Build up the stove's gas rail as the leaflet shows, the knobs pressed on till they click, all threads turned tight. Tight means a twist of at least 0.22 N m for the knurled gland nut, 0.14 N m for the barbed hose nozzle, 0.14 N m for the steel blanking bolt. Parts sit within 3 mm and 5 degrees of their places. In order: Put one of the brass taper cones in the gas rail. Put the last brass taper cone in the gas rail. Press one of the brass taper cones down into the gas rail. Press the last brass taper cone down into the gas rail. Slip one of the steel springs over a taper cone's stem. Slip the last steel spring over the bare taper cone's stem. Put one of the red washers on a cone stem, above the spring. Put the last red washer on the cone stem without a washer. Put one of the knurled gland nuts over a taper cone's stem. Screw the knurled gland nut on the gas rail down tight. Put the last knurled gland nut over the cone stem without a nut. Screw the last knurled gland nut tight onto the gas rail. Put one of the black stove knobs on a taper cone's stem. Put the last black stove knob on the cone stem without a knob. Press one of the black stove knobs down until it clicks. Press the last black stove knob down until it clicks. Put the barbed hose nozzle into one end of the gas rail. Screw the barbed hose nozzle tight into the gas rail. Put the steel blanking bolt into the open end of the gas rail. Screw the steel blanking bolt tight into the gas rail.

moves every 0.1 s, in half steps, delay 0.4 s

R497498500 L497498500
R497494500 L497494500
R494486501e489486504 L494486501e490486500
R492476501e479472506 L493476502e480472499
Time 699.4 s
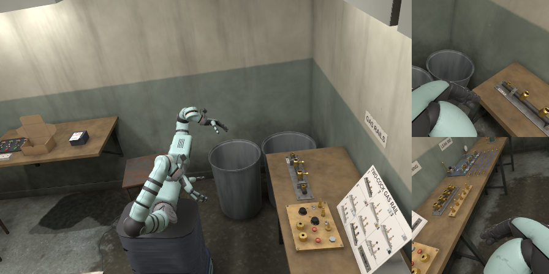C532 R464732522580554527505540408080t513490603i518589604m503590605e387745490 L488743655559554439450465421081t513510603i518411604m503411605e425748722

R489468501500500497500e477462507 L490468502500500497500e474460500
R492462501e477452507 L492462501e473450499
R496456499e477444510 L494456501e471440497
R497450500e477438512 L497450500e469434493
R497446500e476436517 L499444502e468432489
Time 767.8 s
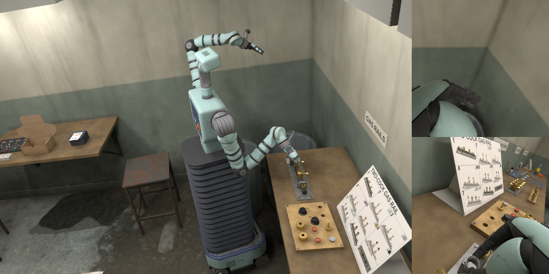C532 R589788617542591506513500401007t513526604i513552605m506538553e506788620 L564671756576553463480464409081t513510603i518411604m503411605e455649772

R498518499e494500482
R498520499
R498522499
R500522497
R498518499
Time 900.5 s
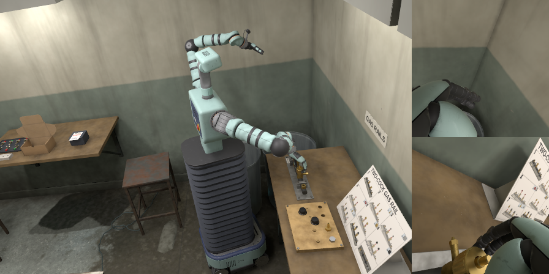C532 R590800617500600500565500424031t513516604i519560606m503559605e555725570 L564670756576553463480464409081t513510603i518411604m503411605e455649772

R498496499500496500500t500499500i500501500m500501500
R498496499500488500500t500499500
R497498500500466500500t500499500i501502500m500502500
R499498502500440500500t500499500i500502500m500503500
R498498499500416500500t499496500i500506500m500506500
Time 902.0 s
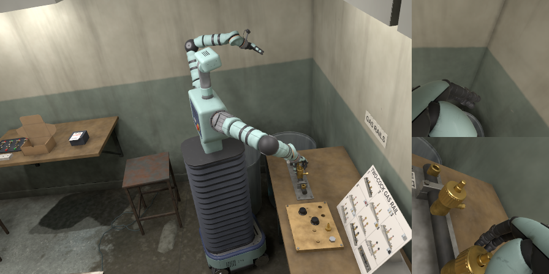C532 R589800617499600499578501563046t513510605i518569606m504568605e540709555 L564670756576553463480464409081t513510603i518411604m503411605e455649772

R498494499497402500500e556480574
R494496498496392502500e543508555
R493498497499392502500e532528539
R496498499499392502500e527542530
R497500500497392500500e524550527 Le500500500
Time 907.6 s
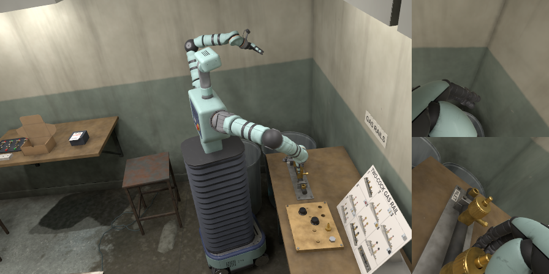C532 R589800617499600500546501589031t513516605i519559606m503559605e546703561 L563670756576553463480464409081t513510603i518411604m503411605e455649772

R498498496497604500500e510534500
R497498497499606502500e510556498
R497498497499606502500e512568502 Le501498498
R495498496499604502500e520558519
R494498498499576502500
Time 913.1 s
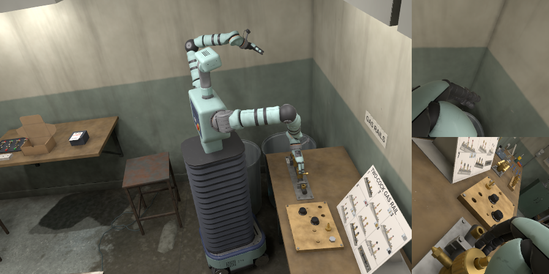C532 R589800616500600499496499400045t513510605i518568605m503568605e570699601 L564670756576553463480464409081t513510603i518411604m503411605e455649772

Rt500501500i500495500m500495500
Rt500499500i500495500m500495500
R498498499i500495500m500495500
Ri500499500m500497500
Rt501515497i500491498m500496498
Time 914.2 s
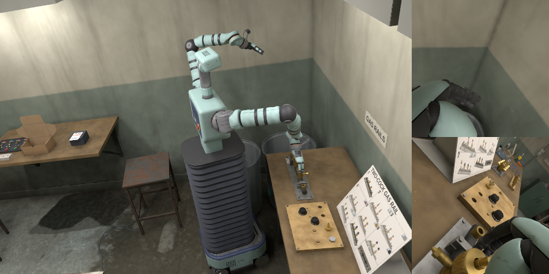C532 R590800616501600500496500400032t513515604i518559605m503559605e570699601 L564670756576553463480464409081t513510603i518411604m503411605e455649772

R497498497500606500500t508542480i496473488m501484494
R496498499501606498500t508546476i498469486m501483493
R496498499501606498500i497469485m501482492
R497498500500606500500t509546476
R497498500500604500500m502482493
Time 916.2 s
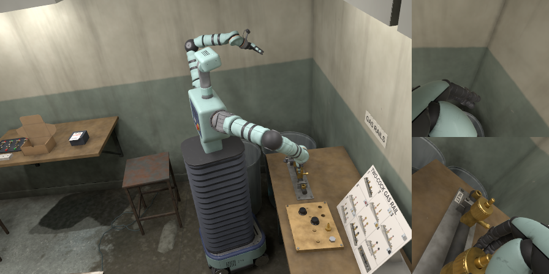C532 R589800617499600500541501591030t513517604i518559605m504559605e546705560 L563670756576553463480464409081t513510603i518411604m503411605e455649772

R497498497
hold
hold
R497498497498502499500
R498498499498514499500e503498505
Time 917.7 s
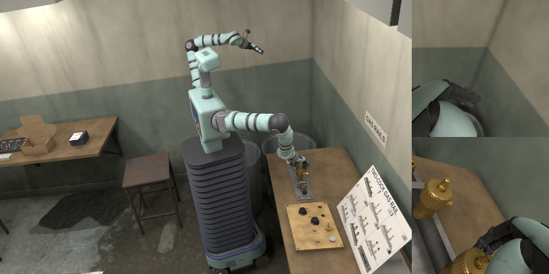C532 R590800617500600501595499533030t512516604i518559605m504559605e555694572 L564670756576553463480464409081t513510603i518411604m503411605e455649772

R498498496500538500500t510546476m500482492e501528496
R498498496500536500500
R498498493500536500500e506526499
R498498493500538500500t513546476e503526500
R498498493500540500500e506524505
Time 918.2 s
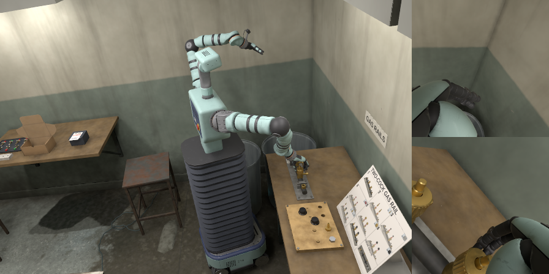C532 R590800617500600500600500499030t510516604i518559605m504559605e556699572 L564671757576553463480464409081t513510603i518411604m503411605e455650772

R497496495500538500500
R497498495500536500500
R495498493500524500500
Rt515546475m501481492
hold
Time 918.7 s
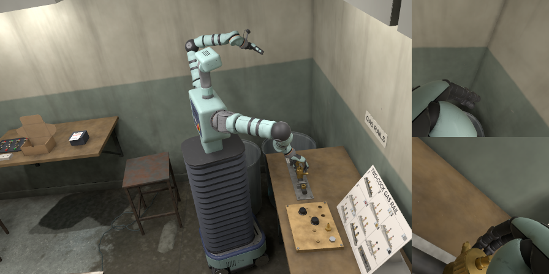C532 R590800617500600500594500466030t509517604i519558605m503559605e557705572 L564671757576553463480464409081t513510603i518411604m503411605e455650772

hold
R495498493500516500500
R497498495500526500500t517546474i497468484m499480491
R497496495500530500500
R497496495500530500500
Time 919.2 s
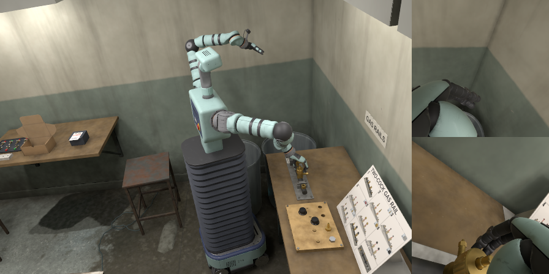C532 R590800617500600500588500452029t508517604i520558605m505560605e559707574 L564671757576553463480464409081t513510603i518411604m503411605e455650772

R497498495500520500500
hold
hold
Rt518547473i496467483m502482492
R497496497501506498500
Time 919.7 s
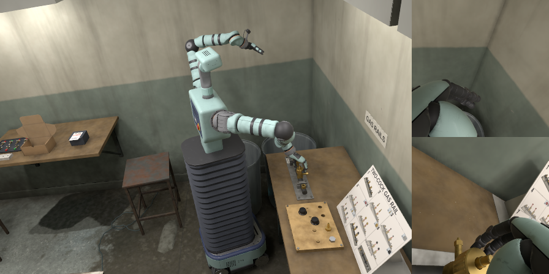C532 R590800617500600500577499436029t508517604i521558605m502559605e561708577 L564671756576553463480464409081t513510603i518411604m503411605e455650772

R497498497501512498500e493524489
R497498500502518501500e483550476
R498498509502520501500e473582470
R499498504501520498500e461596466
R500496500501516498500e471566479
hold
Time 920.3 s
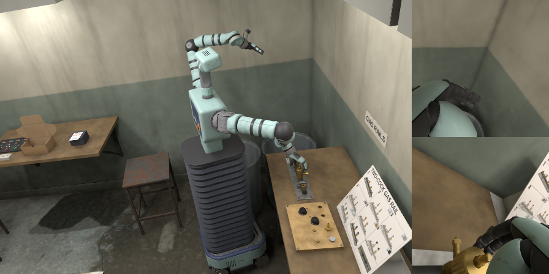C532 R589800616501600500574499433029t510517604i519559605m503558605e560710576 L564670756576553463480464409081t513510603i518411604m503411605e455650772

Rm500485493
Ri500467484m500486494
Rt514539483i500474490m500490496
Rt505514498i499490498m501498500
Rt499499500i498500500m501503501
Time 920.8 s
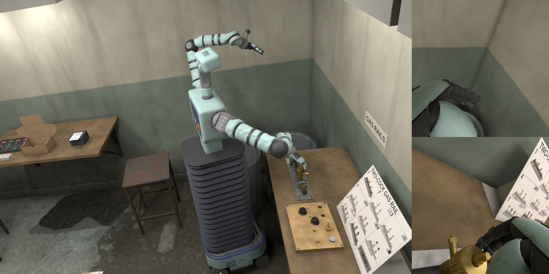C532 R589800616500600500566500425028t510517604i517559605m504556604e553726569 L564670756576553463480464409081t513510603i518411604m503411605e455649772

Rt498499500i494501500m501505501
Rt500498499i499502499m501504500
Rt502498500i499502500m500503500
Rt503495500i499505500m500505500
Rt503492500i499511500m500512500
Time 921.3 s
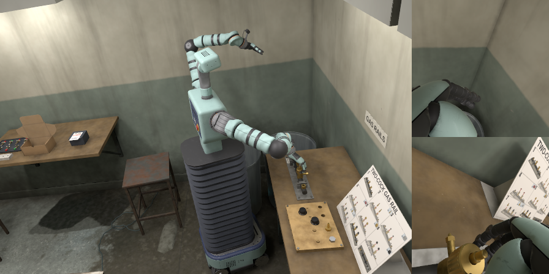C532 R588800615500600500565500424028t511516604i520560606m503554604e553726569 L563670755576553463480465409081t513510603i518411604m503411605e455649772

Rt502492500i500511500m501516500
Rt501496500i500506500m500509501
Ri500501500
Rt501501500m500499500
R498496499i500499500
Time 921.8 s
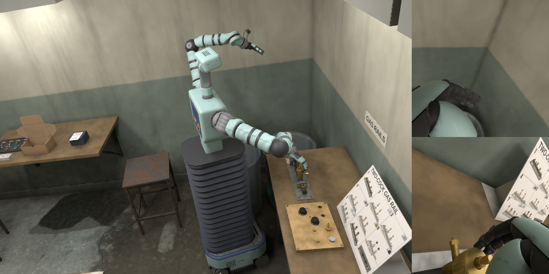C532 R590800617500600500565500424042t511510604i518566605m503563605e554726570 L564671756576553463480464409081t513510603i518411604m503411605e455649772

R498482499m500499500e495498493
R497466500e492498491
R497450500e487502487
R499444502e479524485
R499452504e472552487
R497466500e468568495
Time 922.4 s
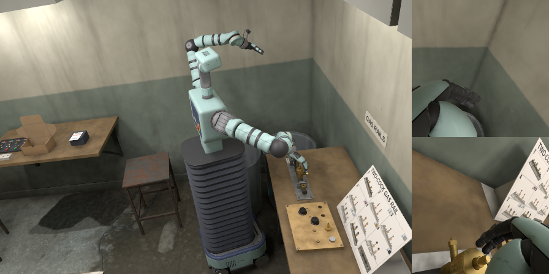C532 R590799616500600500565500424053t513506604i518572605m503572605e553726569 L564671756576553463480464409081t513510603i518411604m503411605e455649772

R498482496e475548495
Re490520500
hold
hold
hold
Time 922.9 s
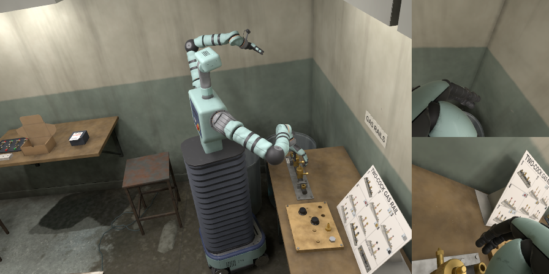C532 R590787617500600500565500424053t513506604i518572605m503572605e547734566 L564670756576553463480464409081t513510603i518411604m503411605e455649772

R497496500t500499500i500502500m500496499
Rt500493501i498508501m500482491
Rt500487500i496514499m501471476
Rt500485499i496514498m502471464
Ri497509498m502482470
hold
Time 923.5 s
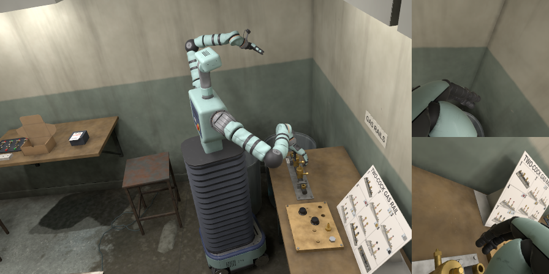C532 R590787616500600500565500424052t513506604i518572605m503571605e546737566 L564670756576553463480464409081t513510603i518411604m503411605e455649772

Rm500498494
Rm500500495
R497496497t500502501i500497501
R492494488504504495500t500508501i500492501e474530491
R484490472508510491500t500511501i500489501e454538478
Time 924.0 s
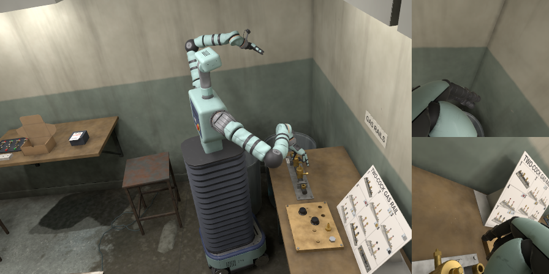C532 R590787616500600500565500424060t513490603i513589604m505537567e546737566 L564671756576553463480464409081t513510603i518411604m503411605e455649772

R475494449511516483500t500511501i500488501e437512457
R467498432515520479500t500509500i500494500e426484439
R463502421515520476500t500506499i500495500e414468435
R460506416515522476500t500504498i500496500e400476442
R460508413513522474500t500500499i500494500e385488451
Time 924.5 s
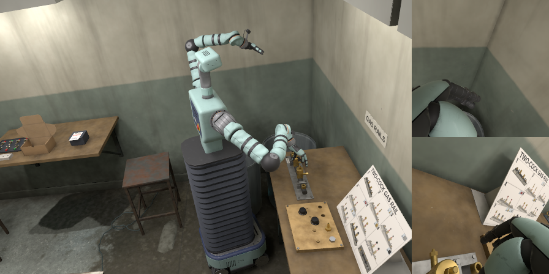C532 R588786614504600503562500422051t513495604i513581605m505537563e540741563 L564671756576553463480464409081t513510603i518411604m503411605e455649772

R460514413511522473500t501518499i501477497m500500498e377498462
R460516413510522472500t500501500i500499500m500500499e368512478
R461520412510522472500t499500500m500500501e363524494
R461526412508522471500t499494500i499511501m500500501e362540514
R463530413508524471500e370552533
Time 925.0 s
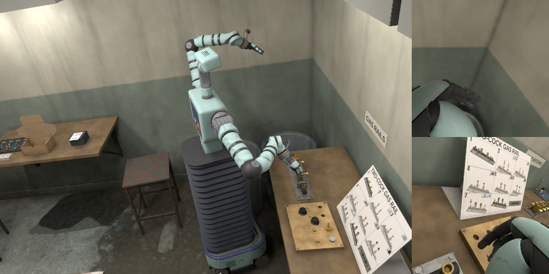C532 R580787592527595515546501411035t513506604i513572605m505537563e515736547 L564670756576553463480464409081t513510603i518411604m503411605e455649772

R468536419506524471500t500499500e383566552
R472544426506524471500e400576569
R481552441504522473500e427582580
R490556458502520476500e454580581
R498550480501514483500e478570572
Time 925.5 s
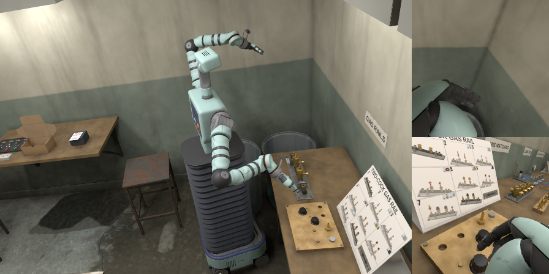C532 R571793568554582516527501404032t512508605i513570606m505537562e479742547 L563670756576553463480464409081t513510603i518411604m503411605e455649772

R502540494502508491500e493554556
R504520501
R502506504
hold
hold
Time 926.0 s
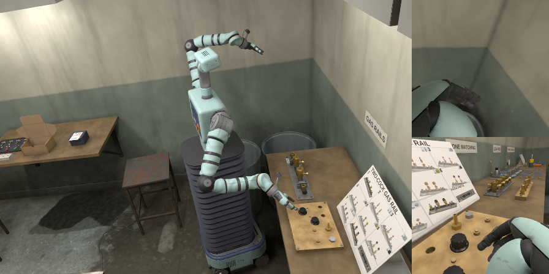C532 R568805553574567507510499400033t513508605i513570606m505537562e461761565 L563670756576553463480464409081t513510603i518411604m503411605e455649772

hold
hold
R502498501
hold
R502498501
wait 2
R513508503e510518516
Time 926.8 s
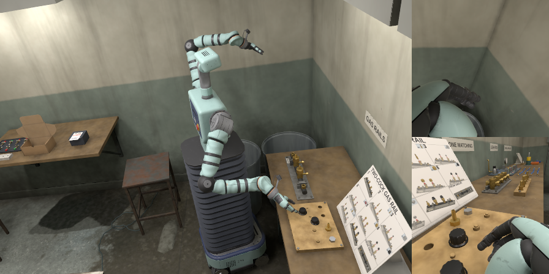C532 R568808553575566506508500400033t513508605i513570606m505537562e461765569 L563670756576553463480464409081t513510603i518411604m503411605e455649772

R526518503e521534528
R529522503e526530521
R527522504e528520513
R523518503e525514507
R519514502e520510504
R512506502e512506502
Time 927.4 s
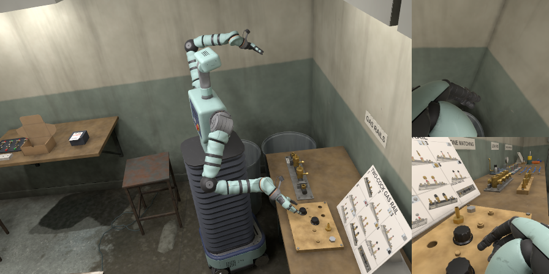C532 R572811553575566506508500400033t513508605i513570606m505537562e464769572 L563670756576553463480464409081t513510603i518411604m503411605e455649772

Re504502501
hold
R499498502
Rt500503500i500498500
Rt500505500i500496500
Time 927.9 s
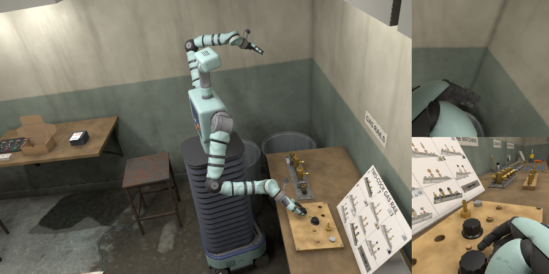C532 R577815554575566506508500400033t513508605i513570606m505537562e470773574 L564670756576553463480464409081t513510603i518411604m503411605e455649772

Rt500505500i500496500
Rt500505500i500495500
Rt500504500i500495500
Rt500504500i500495500
Rt500504500i500494500
Rt500504500i500494500
Rt500501500i500499500
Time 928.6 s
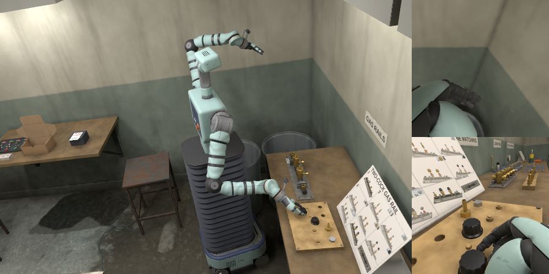C532 R577815554575566506508500400026t513513605i513566606m505537562e470773574 L563670756576553463480464409081t513510603i518411604m503411605e455649772

Rt500505499i500494499
Rt500510498i501490497m500500497
Rt501514497i502485496
R500494500
R500482500t501515497m500500497
R500466503t501514497
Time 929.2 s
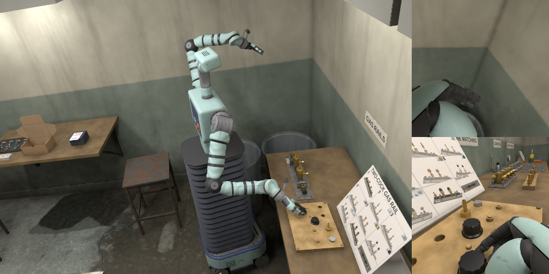C532 R577815554575566506508500400020t513516605i513561606m505537562e470773574 L563670756576553463480464409081t513510603i518411604m503411605e455649772

R501448514500496500500m500500497e494488485
R503436531500492500500e494482479
R508432553500486500500m500500497e497486482
R512432571500480500500e503490487
R514442584500476500500e506496492
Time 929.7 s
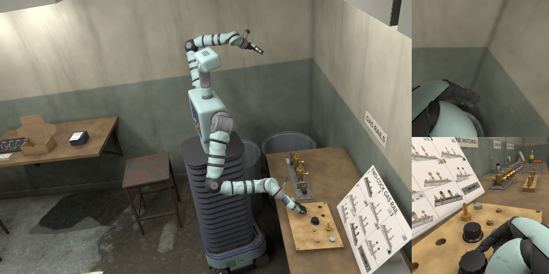C532 R577812554575566506508500400018t513517604i513559605m505537558e469772574 L564670756576553463480464409081t513510603i518411604m503411605e455649772

R515450592500476500500m500501498e515502497
R515460595501476498500e522510502
R516466598501476498500e528516507
R517470599500476500500e534520509
R517474599500476500500e538520513
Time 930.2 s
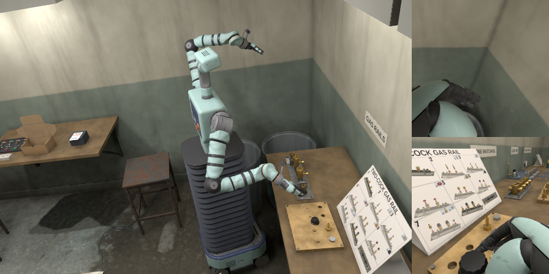C532 R579795570573566517523500403018t513518604i513559605m505537554e469769570 L563670756576553463480464409081t513510603i518411604m503411605e455649772

R516480601501476498500e542522518
R516482601501476498500e545522521
R516486601500474500500e548522523
R516490601500474500500e551520526
R516494601502474501500e553518527
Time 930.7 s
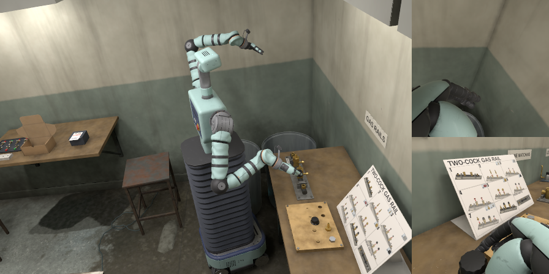C532 R583786598568566532543500410018t513518604i513559605m505538553e478774573 L563670756576553463480464409081t513510603i518411604m503411605e455649772

R516498598502472501500e551514526
R515502587500472500500e545506518
R513508570500476500500e538502507
R507512545503482500500
R504514524502486501500
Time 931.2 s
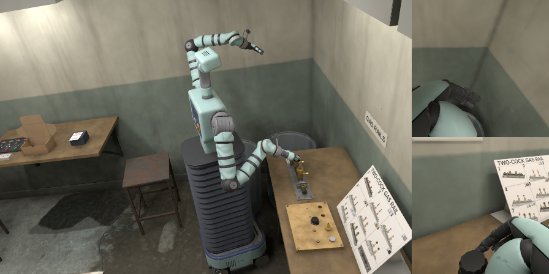C532 R587784626558566547563500422018t513518604i513559605m505538553e492780580 L564670756576553463480464409081t513510603i518411604m503411605e455649772

R501508508
hold
hold
Rt502514497
hold
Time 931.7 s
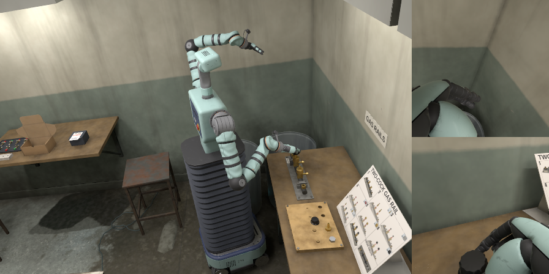C532 R590786643548566558577500436018t513518604i513559605m505538553e500781583 L564671756576553463480464409081t513510603i518411604m503411605e455649772

hold
R502504501
R503510503
R500510503
R498508499
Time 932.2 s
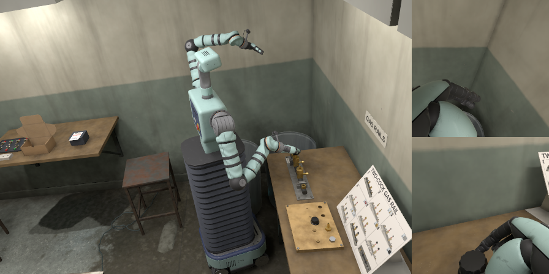C532 R590787643547566558578500437018t513518604i513559605m505538553e500781582 L564670756576553463480464409081t513510603i518411604m503411605e455649772

R498508499
R498508499
R498506499
R500506500
hold
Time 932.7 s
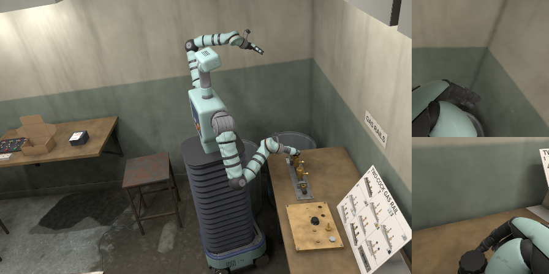C532 R590790644547566558578500437018t513518604i513559605m505538553e500781583 L564670756576553463480464409081t513510603i518411604m503411605e455649772

hold
hold
Rt501507499i501493499
Rt500499500i500499500
Ri500501500
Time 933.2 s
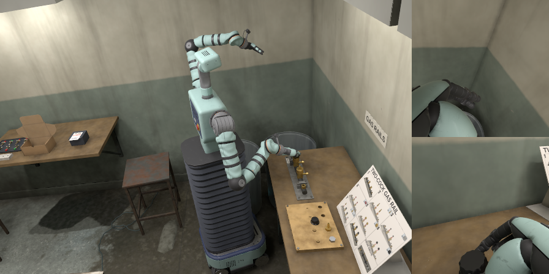C532 R590792644547566558578500437018t513518604i513559605m505538553e499781583 L564670756576553463480464409081t513510603i518411604m503411605e455649772

Rt500498500i500502500
Rt500498500i500502500
Rt500498500i500503500
Rt500492500i500508500m500499503
Rt500493500i500508500m500499506
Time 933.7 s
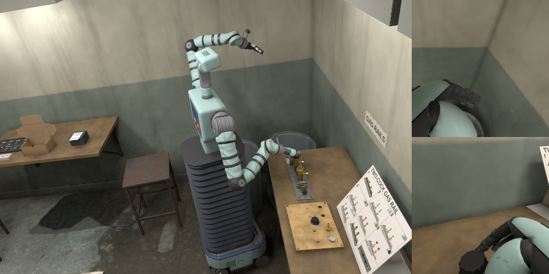C532 R590792644547566558578500437021t513516604i513561605m505538553e499781583 L564670756576553463480464409081t513510603i518411604m503411605e455649772

Rt500495500m500498506
Rm500500505
Rm500500504
hold
R498490499
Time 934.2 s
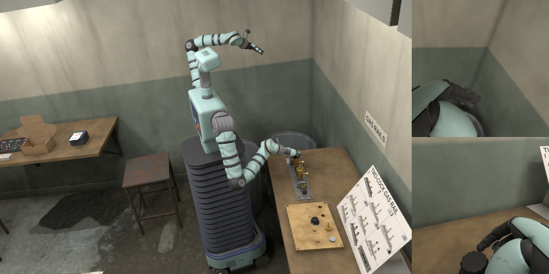C532 R590792644547566558578500437031t513509605i513569605m505537557e499781583 L564670756576553463480464409081t513510603i518411604m503411605e455649772

R498476499e508496496
R498466490501502498500e508496494
R495462475501506498500m500500501
R489468453500512500500
R486478429500518500500
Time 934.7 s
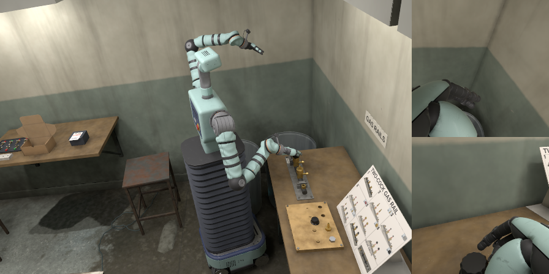C532 R590791644547566558578500437032t513508604i513570605m505536562e499781583 L564670756576553463480464409081t513510603i518411604m503411605e455649772

R482488411501522498500e454482468
R481494402501524498500e449476461
R483498401498522499500e447474464
R483504401498522499500e446474469
R484506402500522500500e447474473
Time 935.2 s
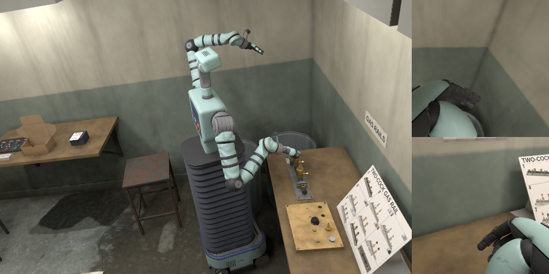C532 R588783631553566553570500429033t513508604i513570605m505536563e496780579 L564671756576553463480464409081t513510603i518411604m503411605e455649772

R484508402500522500500e451472475
R484510402498522499500e454472478
R484512402500522497500e455474482
R484514402501520498500e462476487
R486516403500520500500e466480491
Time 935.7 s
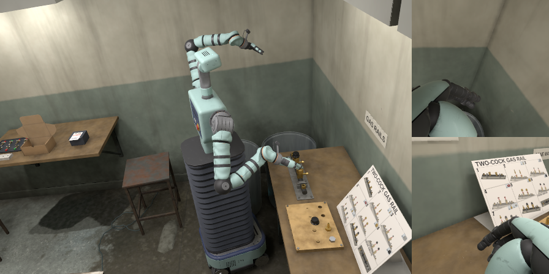C532 R584784603564565542554500416032t513508604i513570605m505536563e481772569 L563670756576553463480464409081t513510603i518411604m503411605e455649772

R486518403498522499500e473484496
R487520405498522499500e478488498
R487524405500522500500e486494501
R489528406500524500500e492500504
R492532408498524499500e501506506
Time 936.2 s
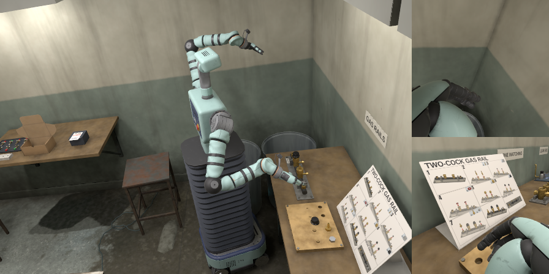C532 R580789575571564529537500407032t513508604i513570605m505536563e470764564 L563670756576553463480464409081t513510603i518411604m503411605e455650772

R494536412498524499500e508512509
R498540423500524500500e514520514
R502544440500522500500e522528518
R505542463500516500500
R507532482498510499500
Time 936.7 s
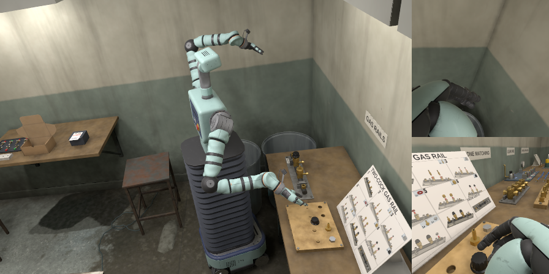C532 R577797549576564513517500401032t513508605i513570605m505536563e466762564 L563670756576553463480464409081t513510603i518411604m503411605e455649772

R505518494
R503506500499502502500
hold
hold
R513508503500502500500
